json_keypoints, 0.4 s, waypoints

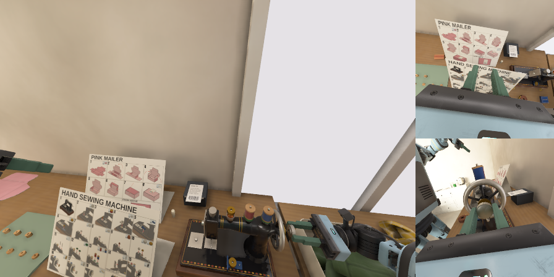R 384 -272 995, 12 99 -1, 99 -12 0, 34. L 374 413 1255, 67 -15 -73, -23 -97 0, 30. Base. Camera 114 2 1465, 89 2 -45, 2 -100 0
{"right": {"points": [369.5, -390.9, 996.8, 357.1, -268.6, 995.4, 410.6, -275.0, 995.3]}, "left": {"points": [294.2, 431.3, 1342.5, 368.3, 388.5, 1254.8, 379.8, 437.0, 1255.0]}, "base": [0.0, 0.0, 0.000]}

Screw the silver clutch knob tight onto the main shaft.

{"right": {"points": [369.7, -387.7, 995.9, 362.2, -266.0, 995.4, 405.9, -271.2, 995.4]}, "left": {"points": [294.1, 431.4, 1342.4, 368.2, 388.6, 1254.7, 379.7, 437.1, 1254.9]}, "base": [0.0, -0.1, 0.000]}
